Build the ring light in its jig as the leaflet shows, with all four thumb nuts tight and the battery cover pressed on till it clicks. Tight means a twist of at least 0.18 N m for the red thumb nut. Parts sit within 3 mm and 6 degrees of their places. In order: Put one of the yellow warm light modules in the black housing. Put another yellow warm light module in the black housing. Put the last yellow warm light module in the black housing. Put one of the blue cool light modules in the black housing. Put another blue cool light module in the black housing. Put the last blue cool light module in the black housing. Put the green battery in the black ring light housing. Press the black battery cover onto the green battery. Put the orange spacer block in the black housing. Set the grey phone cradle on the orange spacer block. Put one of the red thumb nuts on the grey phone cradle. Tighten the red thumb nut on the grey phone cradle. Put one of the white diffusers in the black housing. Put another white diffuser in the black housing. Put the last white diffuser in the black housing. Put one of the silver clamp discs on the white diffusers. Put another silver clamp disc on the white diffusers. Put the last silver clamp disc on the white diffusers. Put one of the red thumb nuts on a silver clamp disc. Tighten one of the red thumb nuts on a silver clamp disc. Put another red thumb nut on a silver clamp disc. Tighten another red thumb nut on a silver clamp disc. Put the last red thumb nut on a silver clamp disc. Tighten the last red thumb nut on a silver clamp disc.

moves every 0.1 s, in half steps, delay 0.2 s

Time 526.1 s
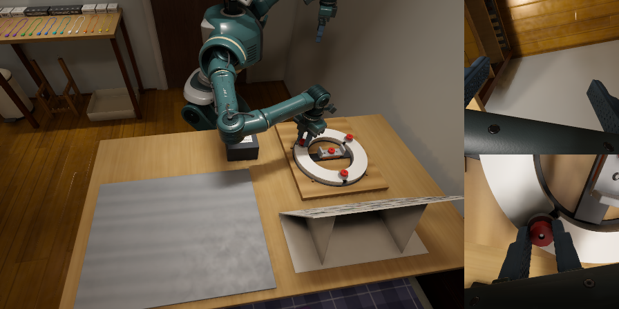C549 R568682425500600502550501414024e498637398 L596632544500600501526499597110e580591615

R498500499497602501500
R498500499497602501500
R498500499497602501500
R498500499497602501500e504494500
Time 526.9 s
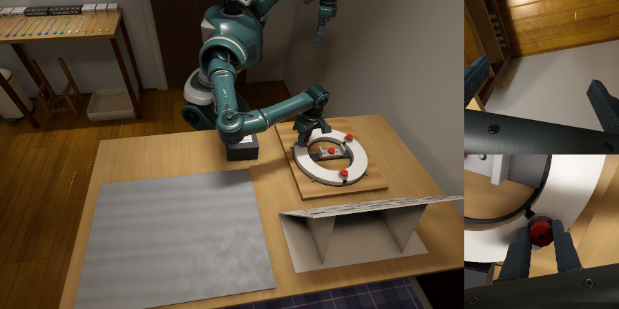C549 R568682425501600501416502446024e498637397 L596632544500600501526499597110e580592615

hold
hold
hold
hold
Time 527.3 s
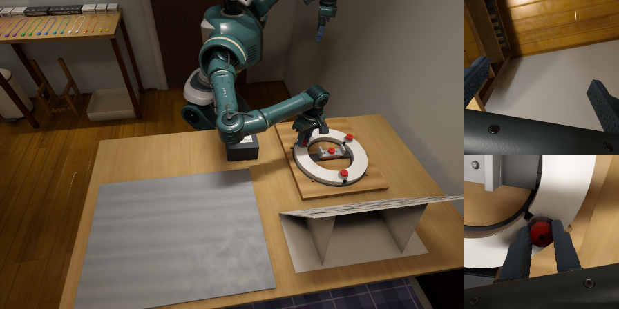C549 R568682425502600501414502449023e498638398 L596632544500600501526499597110e580592615

R499500502500506500500
R499500502500514500500
R499500502500518500500
R500500500500516500500
hold
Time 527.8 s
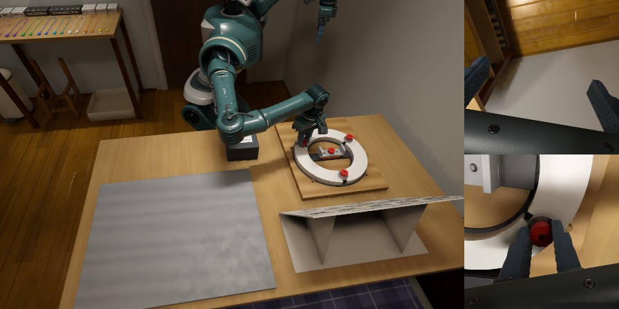C549 R568682425502600501411502454023e498638398 L596632544500600501526499597110e580592615

hold
R500500500500504500523
hold
hold
